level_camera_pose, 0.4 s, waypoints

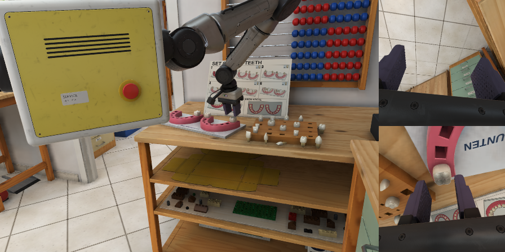R 164 328 1120, 16 97 17, -70 -1 71, 36. L -403 55 1046, 0 100 0, 93 0 36, 94. Base. Camera 1196, -2 32 95, 100 6 0
R541582530516597517430499571036 L399514512500600500593500536094 B500500500

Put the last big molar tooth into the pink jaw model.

R549581528506598517407500536040
